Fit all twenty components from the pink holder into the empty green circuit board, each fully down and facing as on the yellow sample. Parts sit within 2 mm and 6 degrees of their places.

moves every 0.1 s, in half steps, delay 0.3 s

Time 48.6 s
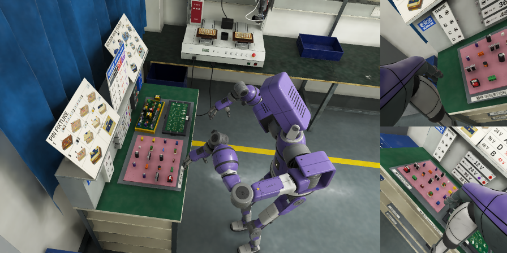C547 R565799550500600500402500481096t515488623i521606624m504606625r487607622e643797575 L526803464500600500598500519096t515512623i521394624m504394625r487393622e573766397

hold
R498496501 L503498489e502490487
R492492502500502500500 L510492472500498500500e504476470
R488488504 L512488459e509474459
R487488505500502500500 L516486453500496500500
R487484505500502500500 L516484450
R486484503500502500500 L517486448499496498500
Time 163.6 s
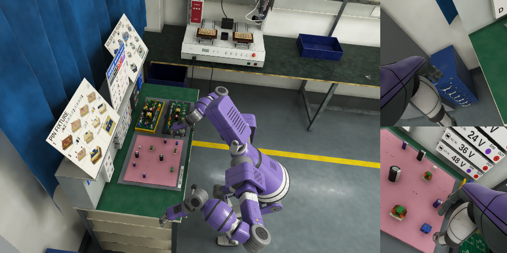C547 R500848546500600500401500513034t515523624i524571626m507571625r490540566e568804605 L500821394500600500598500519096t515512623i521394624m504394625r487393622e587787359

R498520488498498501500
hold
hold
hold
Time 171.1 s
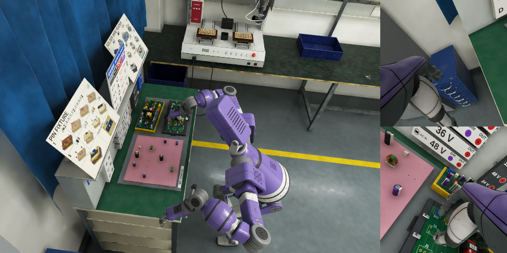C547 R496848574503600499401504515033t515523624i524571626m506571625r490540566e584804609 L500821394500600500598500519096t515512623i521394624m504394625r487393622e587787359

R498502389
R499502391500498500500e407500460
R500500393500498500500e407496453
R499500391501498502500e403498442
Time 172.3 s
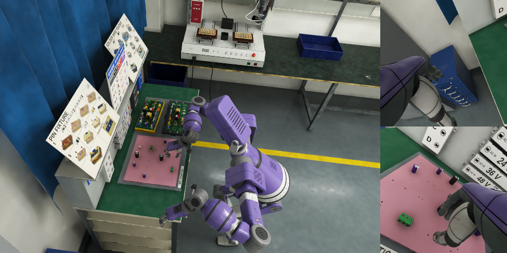C547 R495849506500600500401500512033t515523624i524571626m506571625r490540566e530805578 L500821394500600500598500519096t515512623i521394624m504394625r487393622e587787359

hold
hold
hold
R498518485t500506500i500494500m500495500
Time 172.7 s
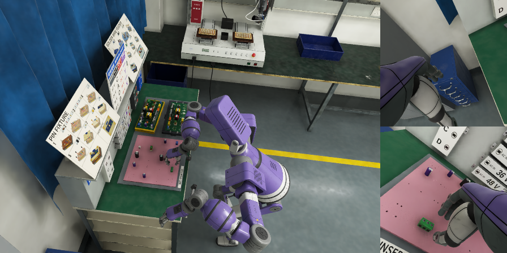C547 R494853498500600500401500511033t515523624i524571626m506571625r490540566e526808570 L500821394500600500598500519096t515512623i521394624m504394625r487393622e587787359

R496534472
R497538474t500505500i500494500m500495500
R498528485t500505500i500494500m500495500
R501516493t500504500i500494500m500495500
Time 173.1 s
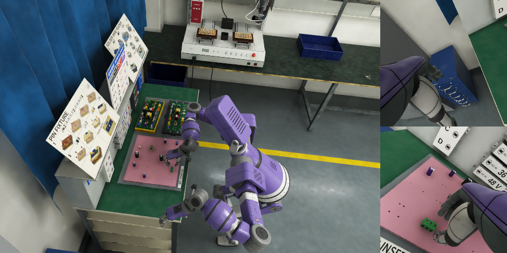C547 R494856495500600500401500511027t515526625i524568626m506568625r490540566e525809570 L500821394500600500598500519096t515512623i521394624m504394625r487393622e587787359

R501506497t500504500i500494500m500495500
Rt500505500i500494500m500495500
Rt500505500i500499500m500495500
Rt500502499i499497499m500499499
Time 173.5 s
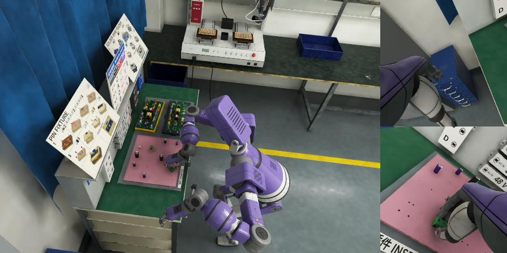C547 R494861492500600500401500511014t515532625i524560626m506562625r490540566e524813566 L500821394500600500598500519096t515512623i521394624m504394625r487393622e587787359

Rt500506498i499495498m500498498r500500499
Rt501510496i498493497m500496497r500500497
R500498500t501512496i498492497m499495498
R501488502r500500497
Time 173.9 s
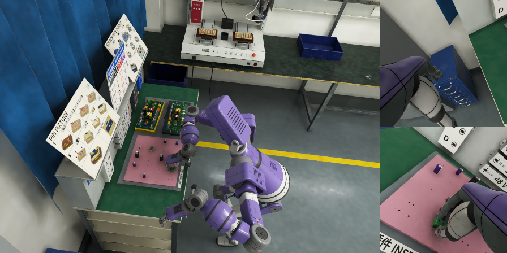C547 R494861492500600500401500511011t515533625i524559626m506560625r490540566e524813566 L500821394500600500598500519096t515512623i521394624m504394625r487393622e587787359

R501474506i499493498r500500497
R504464523e509474525
R506460547r500500497e522470543
R511470574e542478571
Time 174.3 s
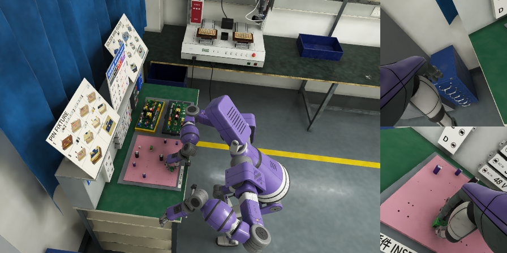C547 R494859493500600500401500511010t515534624i523558625m506559625r490540562e524812566 L500821394500600500598500519096t515512623i521394624m504394625r487393622e587787359

R513482593r500501497e560486583
R515490604e577492592
R515494609e589494590
R516496606r500501499e597496583
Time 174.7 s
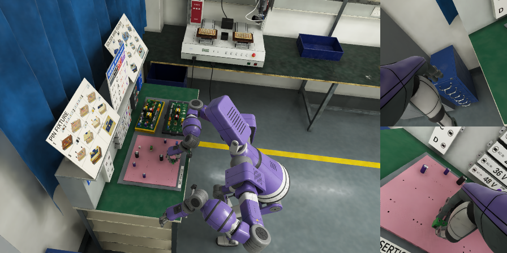C547 R496852505500600500401500511010t515534624i524558626m506559625r490540559e529807575 L500821394500600500598500519096t515512623i521394624m504394625r487393622e587787359

R516496606e606494576
R516498606
R515498609r499501499
R517498608
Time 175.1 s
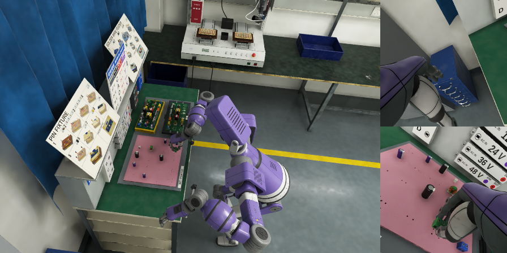C547 R499851527500600500401500511010t515534624i524558626m506559625r490542557e547806594 L500821394500600500598500519096t515512623i521394624m504394625r487393622e587787359

R515496609
R516498606
R515500604
R512504596
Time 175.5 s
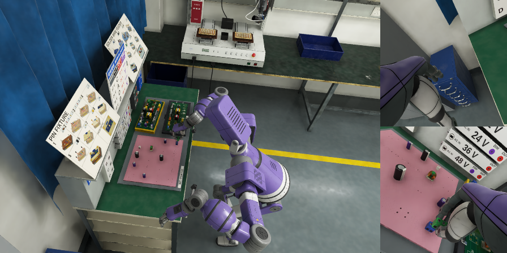C547 R502850550500600500401500511010t515534624i524558626m506559625r489543556e571805606 L500821394500600501598500519096t515512623i521394624m504394625r487393622e587787359

R511512581
R509522557
R505526529
R502520512
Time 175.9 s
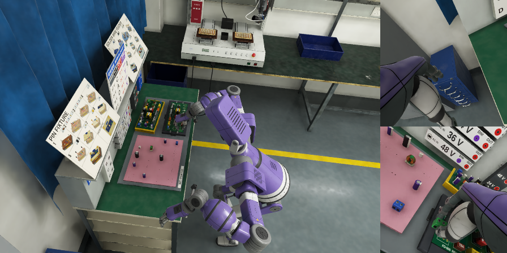C547 R505851571500600500401500511010t515534624i524558626m506559625r489543556e592803609 L500821394500600500598500519096t515512623i521394624m504394625r487393622e587787359

hold
hold
hold
R499504498501506502500
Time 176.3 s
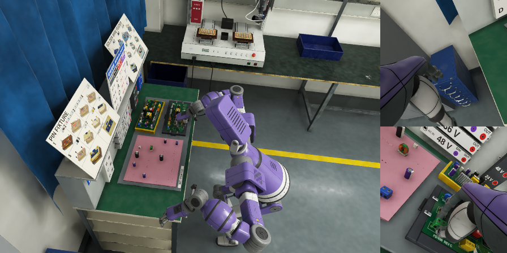C547 R506855578500600500401500511010t515534624i524558626m506559625r489543556e598802609 L500821394500600500598500519096t515512623i521394624m504394625r487393622e587787359

R499508498502510503500
R500512500
R500510500
R498510501
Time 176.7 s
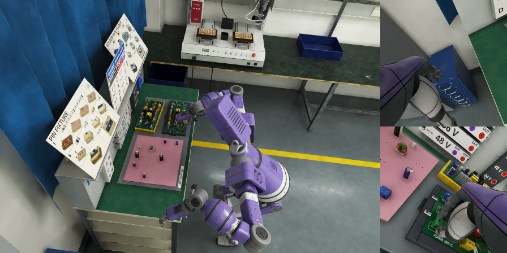C547 R506856578499600500401499514010t515534624i524558626m506559625r489543556e598803609 L500821394500600500598500519096t515512623i521394624m504394625r487393622e587787359

R500510500
R500510500
hold
hold
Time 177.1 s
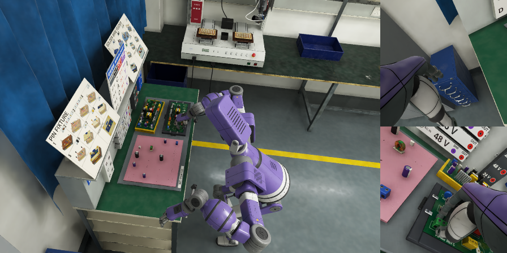C547 R506857578498600501401498516010t514534624i524558626m506559625r489543556e597803609 L500821394500600500598500519096t515512623i521394624m504394625r487393622e587787359

hold
R501506502
R501502502
R502502499502502503500
R503502496504502507500
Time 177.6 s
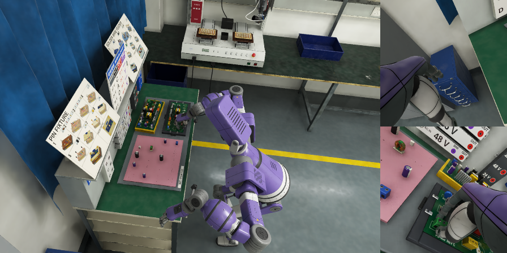C547 R506858578498600501401498516009t514534624i524558626m506559625r489543556e597803609 L500821394500600500598500519096t515512623i521394624m504394625r487393622e587787359

R503502496503502505500
hold
R500502500
R501504502
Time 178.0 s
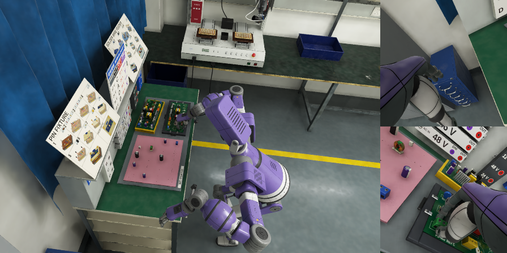C547 R506857577496600502401495516010t514534624i524558626m506559625r489543556e598803609 L500821394500600500598500519096t515512623i521394624m504394625r487393622e587787359

R499506503
hold
R500502500
hold
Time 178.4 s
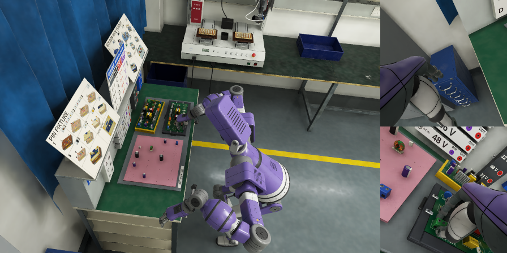C547 R506858577495600503402494517010t514534624i524558626m506559625r489543556e598803609 L500821394500600500598500519096t515512623i521394624m504394625r487393622e587787359

hold
R500502500t501505499i499496499m500497499
Rt500499500i500499500m500499500
Ri500501500m500501500
Rt500499500i500502500m500502500
Rt500498500i500503500m500503500
Rt500497500i500503500m500503500
Rt501492500i500510500m500508500r500499504
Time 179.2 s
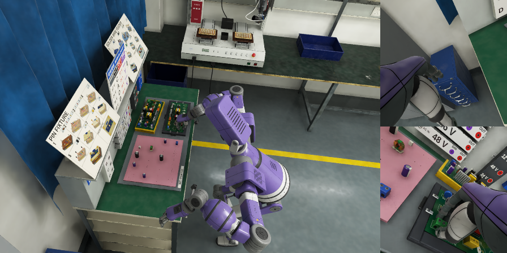C547 R506859577495600503402494517012t514532624i524559626m506560625r489543556e598803609 L500821394500600500598500519096t515512623i521394624m504394625r487393622e587787359

Rt501492500i500510499m500508500r501498506
Rr501497507
Ri500503500r500499505
Rr500500504
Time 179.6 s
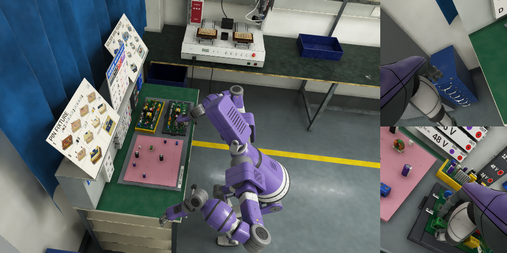C547 R506859577495600503402494517024t515527624i524566626m506566625r489542558e598803609 L500821394500600500598500519096t515512623i521394624m504394625r487393622e587787359

hold
R500490500r500500502
R499474498
R487462489
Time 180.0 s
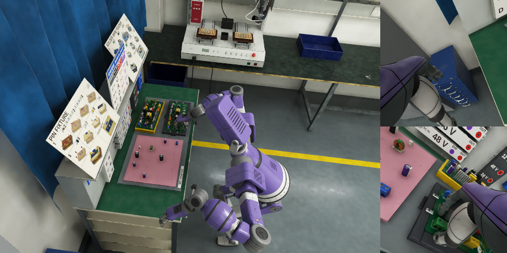C547 R506859577495600503402494517033t515523624i524571626m506570625r490540565e598803609 L500821394500600500598500519096t515512623i521394624m504394625r487393622e587787359

R466462471499498498500
R442472454
R428484442499498498500
R422490434499498498500e386506484
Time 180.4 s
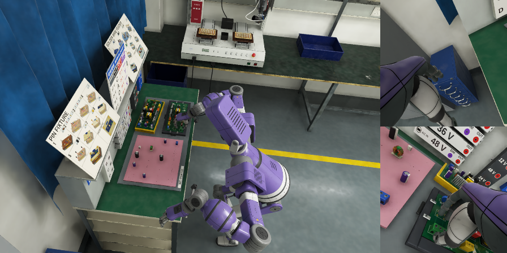C547 R504853576495600503402494517033t515523624i524571626m506570625r490540566e597803609 L500821394500600500598500519096t515512623i521394624m504394625r487393622e587787359

R420492435499496498500e386498472
R417490434499496498500
R419494433498496497500
R419492433
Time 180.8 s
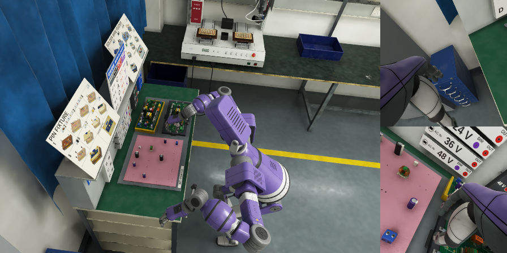C547 R489850563496600501401496515033t515523624i524571626m506570625r490540566e577805608 L500821394500600500598500519096t515512623i521394624m504394625r487393622e587787359

R421492432499498498500
R426494438
R432500444500498500500e431496447
R450512459
